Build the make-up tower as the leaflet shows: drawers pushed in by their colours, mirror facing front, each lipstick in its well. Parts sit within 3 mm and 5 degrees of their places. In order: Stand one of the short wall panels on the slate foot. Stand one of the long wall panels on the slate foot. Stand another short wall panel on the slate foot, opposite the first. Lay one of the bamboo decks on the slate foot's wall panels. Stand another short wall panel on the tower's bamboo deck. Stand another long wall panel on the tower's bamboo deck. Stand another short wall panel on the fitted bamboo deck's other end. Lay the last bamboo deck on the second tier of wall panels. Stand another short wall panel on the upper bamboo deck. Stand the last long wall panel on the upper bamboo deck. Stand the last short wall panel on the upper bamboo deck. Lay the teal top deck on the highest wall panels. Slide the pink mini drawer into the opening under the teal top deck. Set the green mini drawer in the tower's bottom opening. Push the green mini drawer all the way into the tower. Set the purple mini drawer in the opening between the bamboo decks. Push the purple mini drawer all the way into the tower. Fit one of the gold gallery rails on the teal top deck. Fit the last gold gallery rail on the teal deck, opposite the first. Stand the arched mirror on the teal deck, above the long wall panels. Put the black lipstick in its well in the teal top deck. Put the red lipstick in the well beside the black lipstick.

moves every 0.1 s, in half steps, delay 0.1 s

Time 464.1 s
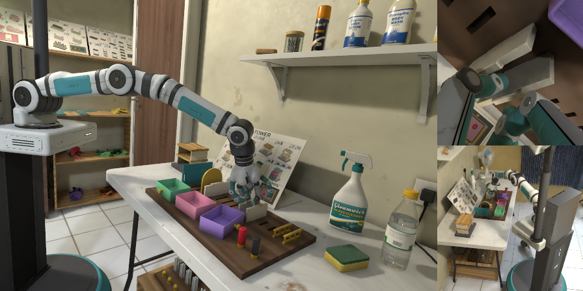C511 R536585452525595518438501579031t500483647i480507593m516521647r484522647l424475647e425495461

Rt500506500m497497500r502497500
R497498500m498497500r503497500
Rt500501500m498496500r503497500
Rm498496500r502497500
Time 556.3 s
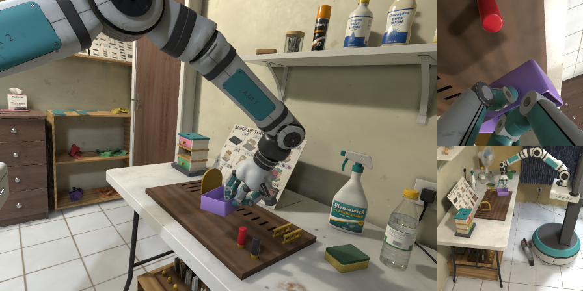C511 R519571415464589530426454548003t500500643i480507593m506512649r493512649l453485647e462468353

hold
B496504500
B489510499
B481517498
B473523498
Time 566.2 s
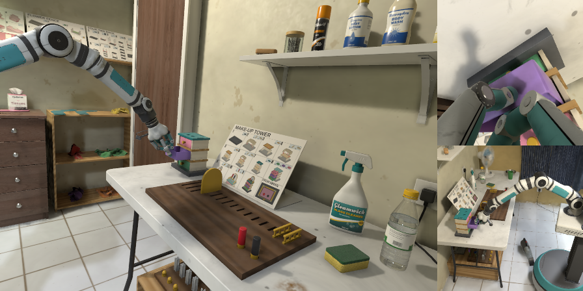C511 R445573557544585530566447553003t500500643i480507593m506512649r494512649l453485647e361470469

R522496516
R523498514
R519498510
R511496506
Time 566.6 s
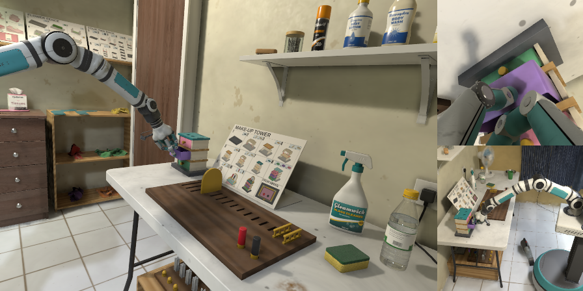C511 R450573561545584530566446553003t500500643i480507593m506512649r494512649l453485647e364475471

R504496502
hold
hold
hold
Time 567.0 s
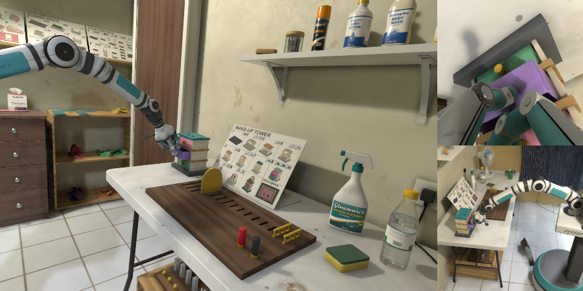C511 R451574562545584530566446553003t500500643i480507593m506512649r494512649l453485647e364477471

hold
Rt500501498m502502500r498502500l488496500
Rt500487501m503504500r497504500l481494500
Rt500488500m504505500r497505500l481494500
Rt500488500r497503500l485495499
Rt500493502m501500499r499500499l489496499
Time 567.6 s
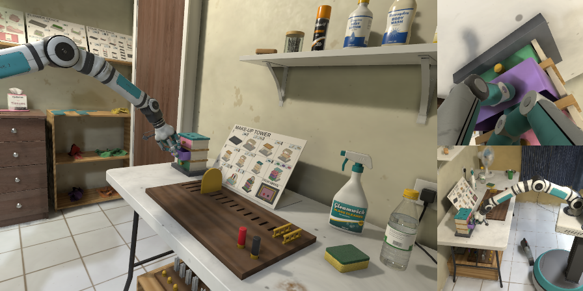C511 R451573562545584530565446553013t500492643i480507593m509515648r491515649l438480647e364477471

Rt500497503l491497500
Rt500499503r500498498l493498500
Rt500501502m501499499r499499499
Rm501499499l498499500
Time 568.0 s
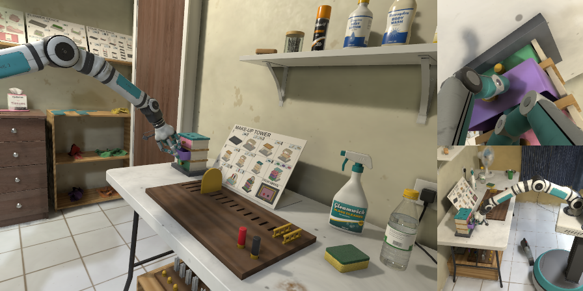C511 R451573562545584530565446553018t500485645i480507593m510516648r491515647l426476647e364477471

hold
hold
R498480491
R493466482
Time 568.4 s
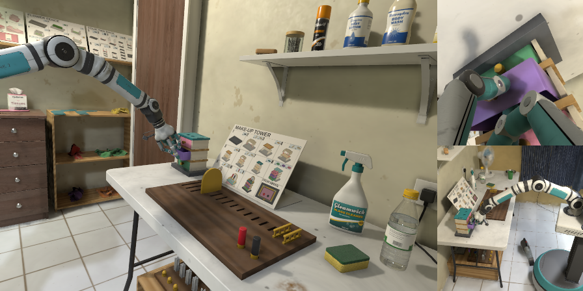C511 R451573562545584530565446553017t500486646i480507593m510515647r490515647l424475647e364477471

R486466472
R483482465501500502500
R483500462503500500500
R484516463504502502500
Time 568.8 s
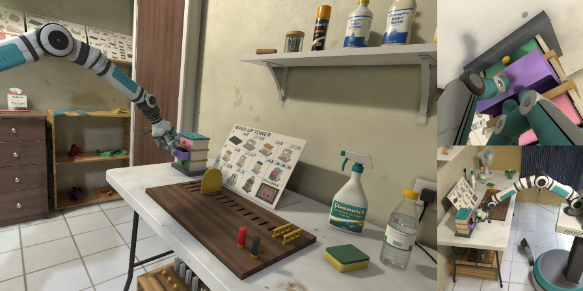C511 R448568556545584531566446553017t500486646i480507593m511515647r490515647l424475647e362469467

R486530472504502502500
R491536484506500500500
R503532497
R516520510
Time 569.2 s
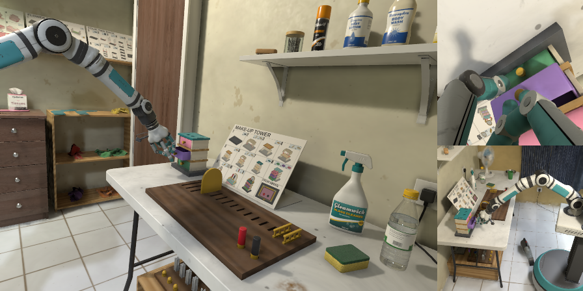C511 R446575551544583533566444550017t500486646i480507593m511515647r490515647l424475647e362467465

R527508519
R532502522
R532496522
R527496519
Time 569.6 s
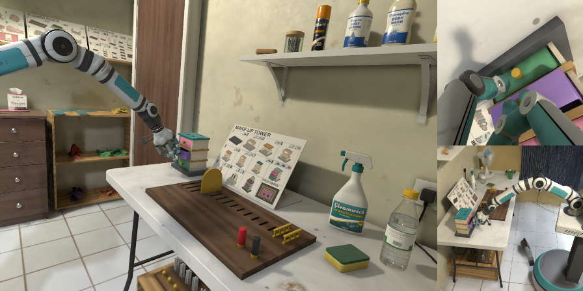C511 R451577555544583533566445551017t500486646i480507593m511515647r489515647l424475647e365473468

R520496514
R513498510
R507496505
hold
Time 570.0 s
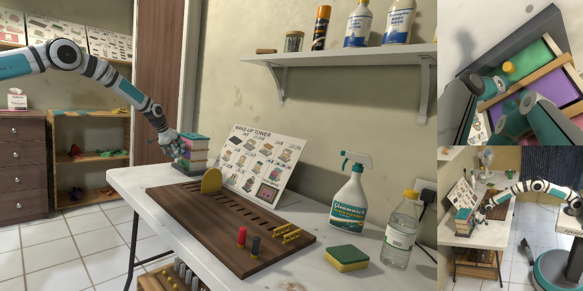C511 R457577559544583533566445551017t500486646i480507593m511515647r489515647l424475647e368479470

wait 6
R500498497
hold
hold
Rm500501500
R497498497
R492498494m500502500
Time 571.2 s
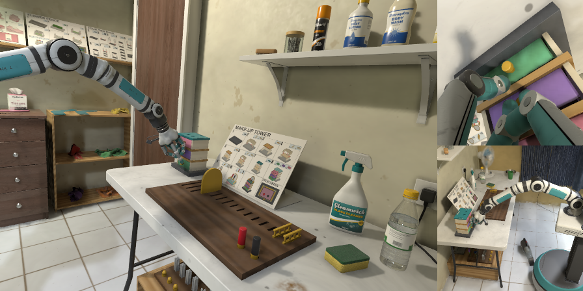C511 R457577560545583533566444550017t500486646i480507593m511514647r489515647l424475647e368480470

R487496488m500501500
R477494480500500503500
R472492474498500504500m500499500
R467482468497500503500
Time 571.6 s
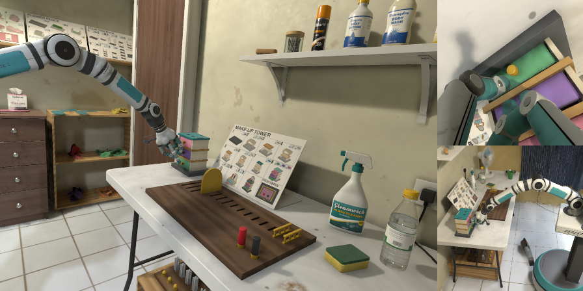C511 R453577557544584533567445550018t500486646i480507593m511516647r489515647l424475647e367476469

R466474463495500504500
R470474465495500504500
R477482473495500504500
R487492485
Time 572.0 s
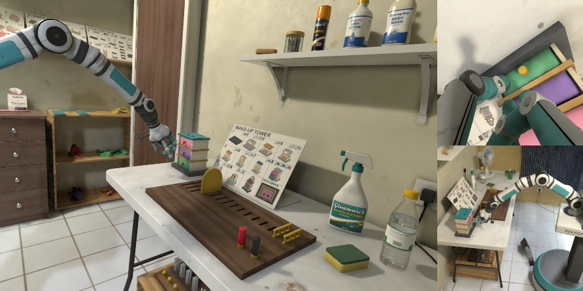C511 R446573550542585531568448552018t500486646i480507593m511515647r489515647l424475647e363467465

R495496494
hold
hold
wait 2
R500498497 B499497500
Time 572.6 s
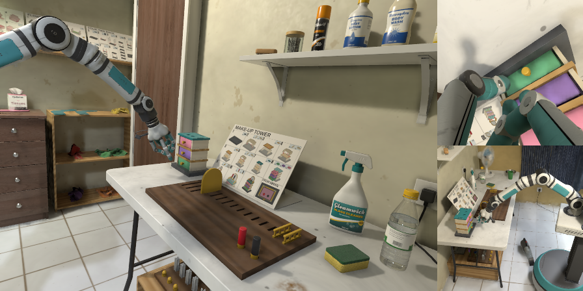C511 R445572549541586530568449552018t500486646i480507593m511515647r489515647l424475647e362465464

B494490500
B488479501
B482467501
B477458501
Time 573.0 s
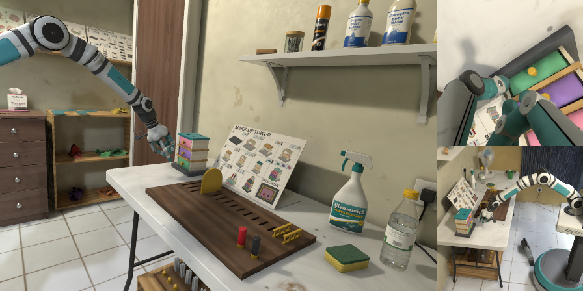C511 R445573544541586530568449553018t500486646i480507593m511515647r489515647l424475647e362465459

B473452501
B470447501
B469445501
B469445501
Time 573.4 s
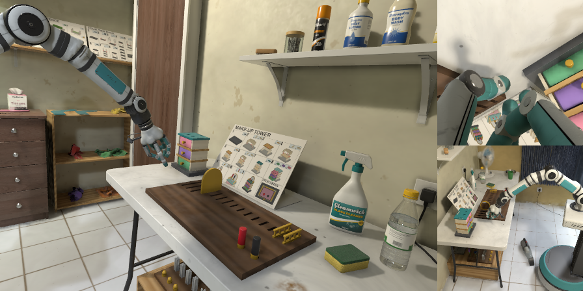C511 R445572521541586530568449553018t500486646i480507593m511515647r489515647l424475647e361465436

B471448501
B474453501
B478460501
B483469501
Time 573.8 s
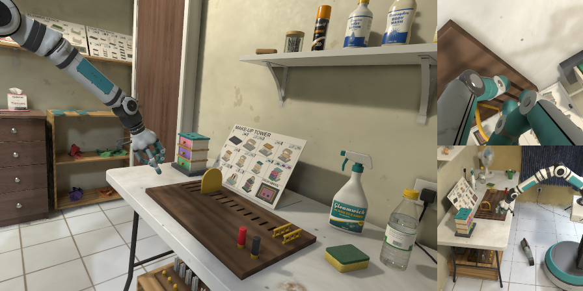C511 R444572495541586531568449553018t500486646i480507593m511515647r489515647l424475647e361465410

B489480501
B496491500
B504495500
B513491500
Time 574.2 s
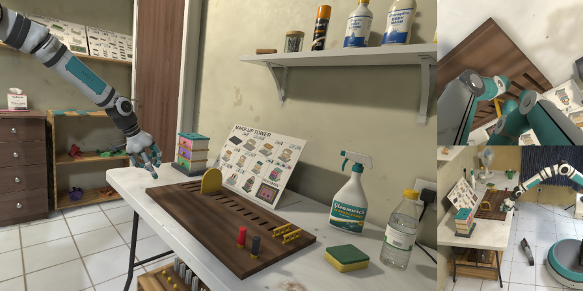C511 R444572485541586531568449553018t500486646i480507593m511515647r489515647l424475647e361466400

B522483500
B530476499
B537470499
B543466499
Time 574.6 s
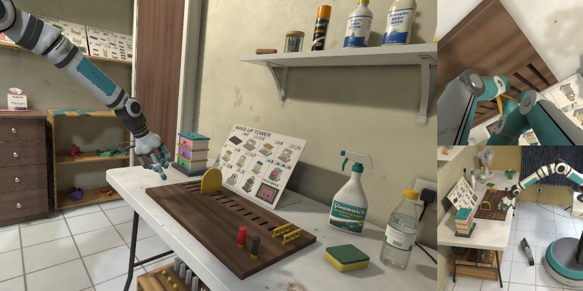C511 R452572484541586530568449553018t500486646i480507593m511515647r489515647l424475647e372465398

B546464499
B547463499
B547463499
B544465499
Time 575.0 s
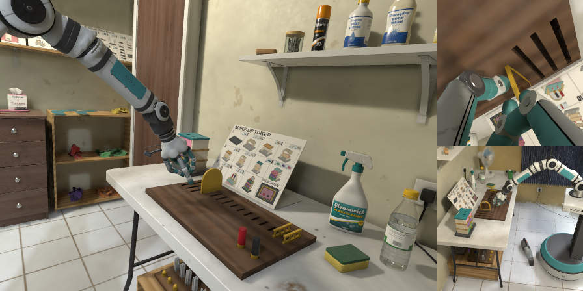C511 R480572479541586530568449553018t500486646i480507593m511515647r489515647l424475647e396465394

B539469499
B533474499
B525480499
B515488499
